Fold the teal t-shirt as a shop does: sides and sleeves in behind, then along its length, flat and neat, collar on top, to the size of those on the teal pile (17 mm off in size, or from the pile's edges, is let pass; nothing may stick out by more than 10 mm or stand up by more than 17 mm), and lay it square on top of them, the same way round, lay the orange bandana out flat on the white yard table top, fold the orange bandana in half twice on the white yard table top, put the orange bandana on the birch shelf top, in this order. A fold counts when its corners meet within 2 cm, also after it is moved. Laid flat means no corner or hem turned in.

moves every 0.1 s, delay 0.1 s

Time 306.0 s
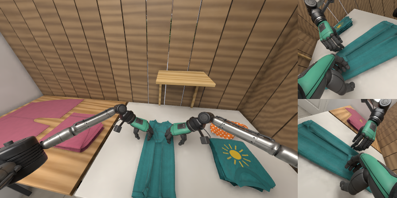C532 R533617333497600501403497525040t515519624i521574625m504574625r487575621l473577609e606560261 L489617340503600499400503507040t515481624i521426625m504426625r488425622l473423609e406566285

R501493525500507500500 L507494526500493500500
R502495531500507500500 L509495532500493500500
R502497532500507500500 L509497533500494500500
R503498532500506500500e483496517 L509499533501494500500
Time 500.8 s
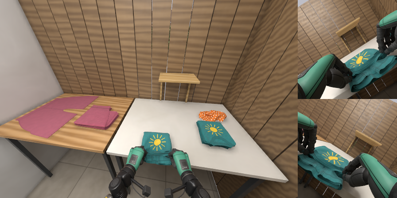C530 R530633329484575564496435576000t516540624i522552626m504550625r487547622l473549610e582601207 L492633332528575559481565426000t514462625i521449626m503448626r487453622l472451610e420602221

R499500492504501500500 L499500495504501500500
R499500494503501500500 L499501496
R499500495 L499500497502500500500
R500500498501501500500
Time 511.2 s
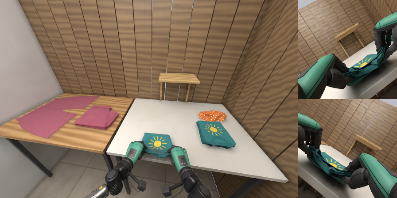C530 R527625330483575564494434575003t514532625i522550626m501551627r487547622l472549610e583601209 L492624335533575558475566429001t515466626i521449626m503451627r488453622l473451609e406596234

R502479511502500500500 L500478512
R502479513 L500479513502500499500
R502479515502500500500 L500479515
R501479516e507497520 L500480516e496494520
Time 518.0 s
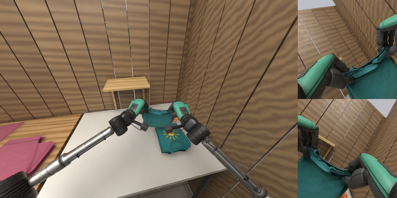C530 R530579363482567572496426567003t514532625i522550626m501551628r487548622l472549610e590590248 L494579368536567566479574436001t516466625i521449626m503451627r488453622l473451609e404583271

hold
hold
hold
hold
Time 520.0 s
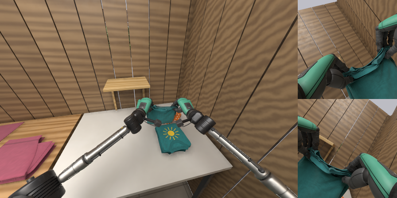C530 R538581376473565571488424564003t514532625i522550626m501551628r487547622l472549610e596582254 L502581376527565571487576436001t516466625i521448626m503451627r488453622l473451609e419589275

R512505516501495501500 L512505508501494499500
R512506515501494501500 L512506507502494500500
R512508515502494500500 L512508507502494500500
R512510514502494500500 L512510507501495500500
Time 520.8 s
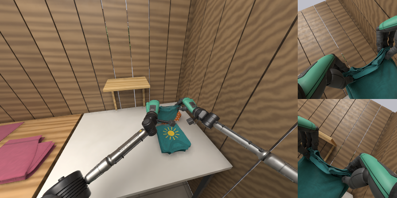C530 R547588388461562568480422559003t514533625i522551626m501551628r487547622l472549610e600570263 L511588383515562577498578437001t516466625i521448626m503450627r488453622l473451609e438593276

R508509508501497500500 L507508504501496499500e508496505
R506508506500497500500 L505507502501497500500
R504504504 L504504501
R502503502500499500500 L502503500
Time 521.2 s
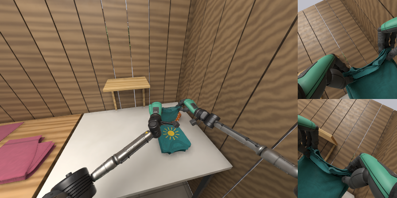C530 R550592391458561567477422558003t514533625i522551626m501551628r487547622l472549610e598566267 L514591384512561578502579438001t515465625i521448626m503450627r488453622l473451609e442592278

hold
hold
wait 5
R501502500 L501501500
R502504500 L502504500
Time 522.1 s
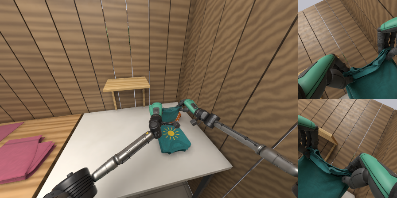C530 R550592392457561567477422557003t514533625i522551626m501551628r487547622l472549610e597566268 L515592384511561578502579438001t515465625i521448626m503450627r488453622l473451609e443592278

R503507499501500500500 L503507500
R503509498 L503509499501500500500
R503509496 L503508496
R502507494501500500500 L502506493
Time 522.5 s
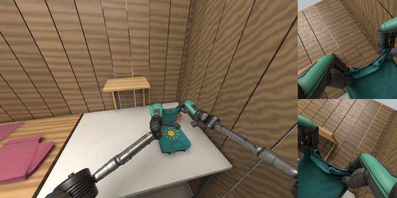C530 R551595391458561567477421557003t514533625i522551626m501551628r487547622l472549610e597567267 L516594385511561578502579438001t515465625i521448626m503450627r488453622l473451609e444593277

R503505489 L502504488501500500500
R503503486 L503503485
R503503484501501500500 L503503483
R503503484 L503503485501500501500
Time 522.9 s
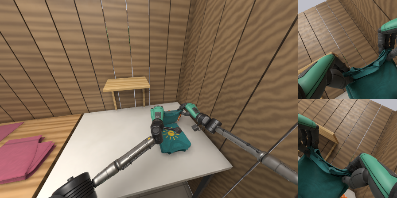C530 R552598388458560567476421556003t514533625i522551626m501551628r487547622l472549610e599570264 L517597380512560579502579439001t515465625i521448626m503450627r488453622l473451609e444595275

R503505485 L502505485
R503504486501500500500 L502504486501500500500
R502505486 L502505486
R502505486501500500500 L502504486501500500500
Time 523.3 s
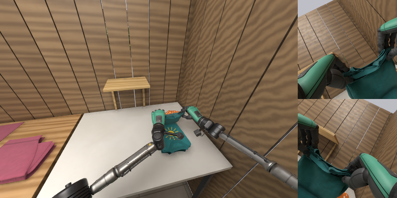C530 R553599382458560569477420555003t514533625i522551626m501551628r487547622l472549610e602573258 L518598374511559580501580440001t515465625i521448626m503450627r488453622l473451609e442597272

R502505486 L503505486e496503495
R503505486501500501500 L502506486501500501500
R502506486 L502506487
R502506487501500500500 L502506487501500500500
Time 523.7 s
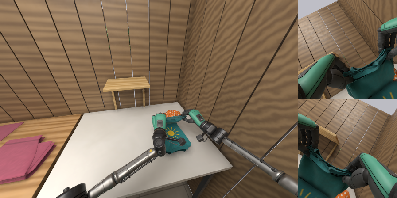C530 R554601376458559569477419555003t514533625i522551626m501551628r487547622l472549610e604576252 L519600369511559580501581441001t515465625i521448626m503450627r488453622l473451609e441598269

R502506487 L502506487501500500500
R502507487501500500500 L502507487
R502507487 L502507487501500500500
R502508487501501500500 L501508487
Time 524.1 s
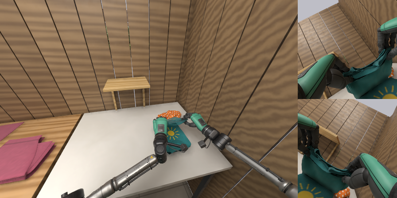C530 R555604371458558570477419554003t514533625i522551626m501551628r487547622l472549610e605578247 L520603364511558581500581442001t516465625i521448626m503450627r488453622l473451609e441600266

R502508488 L501508488501500501500
R501509488501500500500 L501509489
R501508489 L501509489501500500500
R502509489501500500500 L501509490501500500500
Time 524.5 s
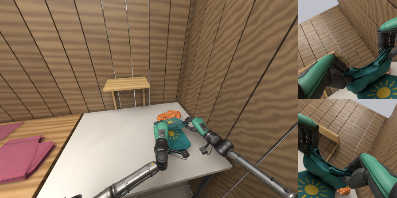C530 R556607366459557571477418553003t514533625i522551626m501551628r487547622l472549610e605581242 L520606359510557581500582443001t516465625i521448626m503450627r488453622l473451609e440601263

R502508491 L501509492
R501508492501500501500 L501508493
R501505494 L501506494
R501505494 L501505495
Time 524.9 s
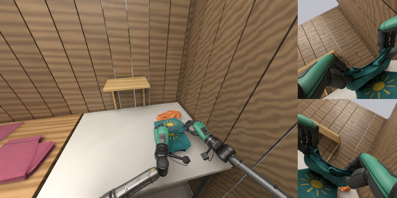C530 R557611362459556571478418552003t515533625i522551626m501551628r487547622l472549610e605583239 L521610356510556582500582443001t516465625i521448626m503450627r488453622l473451609e440602261

R501504495 L501504496501500500500
R500503496 L500503497
L500502498
hold
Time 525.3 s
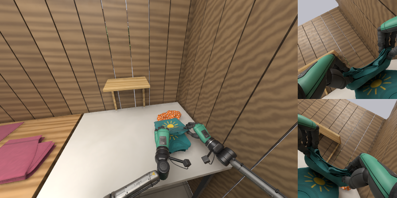C530 R557613360458556572478417552003t515533625i522551626m501551628r487547622l472549610e605583237 L521612354511556582500583444001t516465625i521448626m503450627r488453622l473451609e440602260

R500500500
hold
hold
R500499500501501500500
hold
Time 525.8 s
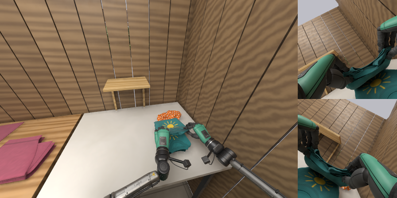C530 R557613360458556572478417552003t515533625i522551626m501551628r487547622l472549610e605583237 L521612354510556582500583444001t516465625i521448626m503450627r488453622l473451609e440602260

R500500498500500500500 L500500498
R501501495 L500501496
R501502492 L500503493499500500500
R501504491499500499500 L500504491
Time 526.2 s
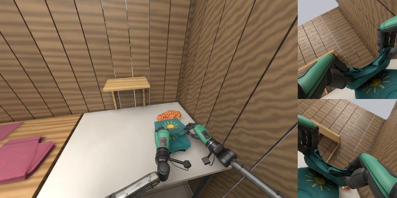C530 R557613359459556572478417552003t515533625i522551626m501551628r487547622l472549610e605584236 L521613353511556582500583444001t516465625i521448626m503450627r488453622l473451609e440602260

R501505491 L501505491
R501506491 L501505492
R501507492 L501507493499500501500
R501507494499500500500 L500508494
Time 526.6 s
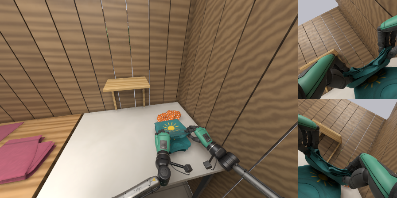C530 R557615356459557571477418552003t515533625i522551626m501551628r487547622l472549610e606584233 L522615350510556582500582443001t516465625i521448626m503450627r488453622l473451609e439603258

R500509495 L500509495499500500500
R500509495499500499500 L500509496
R500510496 L500510497499500500500
R501509497 L500509498
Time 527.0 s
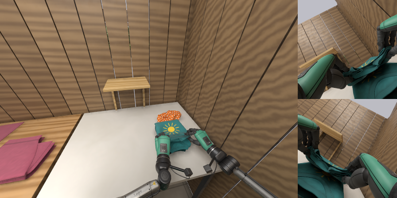C530 R558619354460558571477419553003t515533625i522551626m501551628r487547622l472549610e605585232 L522619348510558581499582442001t516465625i521448626m503450627r488453622l473451609e439603256

R500509498 L500507498
R500506499499500500500 L500505499
L500503500499500500500
hold
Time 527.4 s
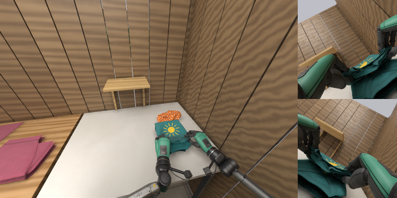C530 R558622353460559570476419554003t515533625i522551626m501551628r487547622l472549610e604586232 L522622347510558581499581442001t516465625i521448626m503450627r488453622l473451609e440604256

hold
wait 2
R500500498 L500500498
R500501497499500499500 L500501496499500500500
R500502496498499499500 L500502495498500500500e498500500
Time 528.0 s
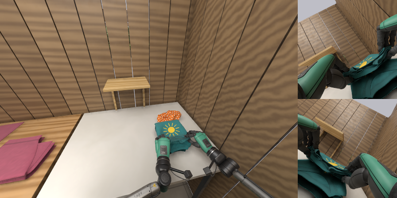C530 R558622353460559570476419554003t515533625i522551626m501551628r487547622l472549610e605585231 L522622347510559580499581441001t516465625i521448626m503450627r488453622l473451609e440604256

R500503496497499499500 L500502495497499500500
R500504497497499498500 L500503496497499501500
R500505497497499498500 L500505496497499501500
R500504499 L500505497497500500500
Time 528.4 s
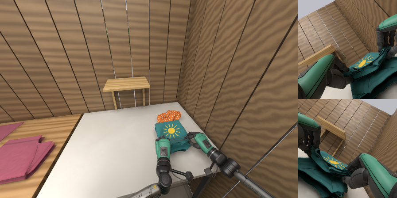C530 R558624351460563567474422557003t515533625i522551626m501551628r487547622l472549610e606584231 L522623345509562578499578438001t516465625i521448626m503450627r488453622l473451609e440604255

R500504499498499499500 L500505498
L499502500499500500500
L499501500
R500502500500500500500
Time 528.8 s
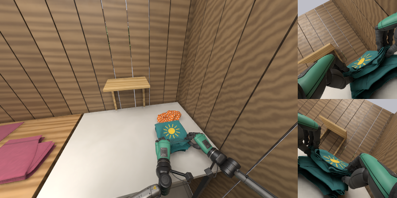C530 R558625351460564566472423558003t515533625i522551626m501551628r487547622l472549610e607583232 L522625344509564576499577436001t516465625i521448626m503450627r488453622l473451609e440604255

L500500500
hold
R500500500t505540481i497479490m504488493r500502500l500502500 L500499501t504462481i498521490m502511493r500498500l499498500
R500499501t503522491i498495497m503499496r499510501l499509501 L500498502499500500500t502480492i499505497m501498498r500492500l498491501
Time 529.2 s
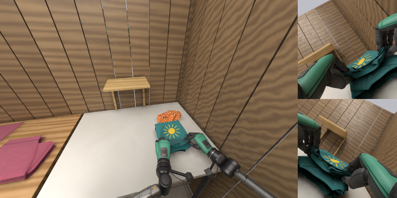C530 R558625351460564566473423558003t515533625i522551626m501551628r487547622l472549610e607583232 L522625344509564576499577436001t515465625i521448626m503450627r488453622l473451609e440604255

R499498502499500500500t501499498i499512500m501509497r500515500l499520500 L500497502t500503498i500488499m501484499r499482501l498483501
R499497502499500499500t500490499i500517499m500514499r500517500l500521500 L500497502t500512499i500484500m502483499r500480500l500482500
R499497502t500486500i500516498m500514498r501511499l501514499 L500497502499500500500t499516500i500481499m502486498
R499497502t499488501m501513500r500509499l501506499 L500497502499501500500i500489499m501491499r501492499l501493499
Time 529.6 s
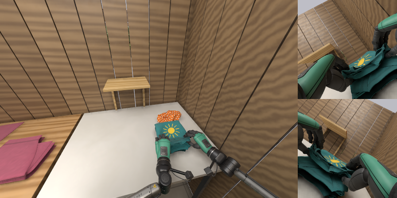C530 R557625351461565565472424559019t515529624i521565626m504563626r487564622l471569610e607583232 L522624345509565576499576435020t516471624i521435626m503435625r487435622l471433610e440604255

R499498501499499500500i500504500m500506500 L500497501499501500500t500504500i500497499m501496500l501495499
R500498499i500500501m500501501 L500498500m500499501r500498500
R501499496499500499500m500499500 L501498497499500500500t500499500
R501500494499500499500t500497500i500499500 L502499494t500499500
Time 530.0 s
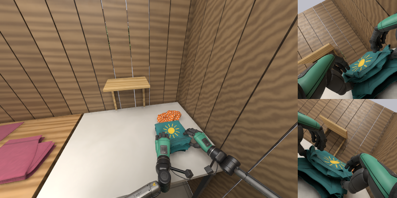C530 R557624352460566564471425559034t515523624i521572625m504571626r487570621l472572609e608582233 L522623345510566575498575434034t515478624i521429625m504429625r488430622l472427609e439604255

R502500491i500499500 L502499491499501500500
R502499490 L501500490
R503500489499500500500 L501500489499501500500
R503500490 L501500489
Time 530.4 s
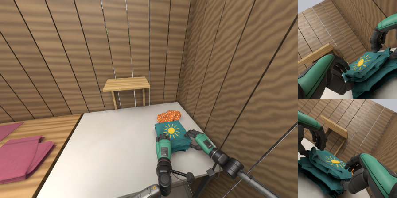C530 R558624348461567564471426560033t515522624i521570626m504570625r487571621l472572609e609581230 L523623342511567574498574433033t515477624i521429625m504430625r488429622l472427609e439604254

R503500490499499500500t500499501 L501500489499500500500
R503499489499499499500 L501500489499500501500
R503499489 L502499489
R503499489 L501499489499501500500
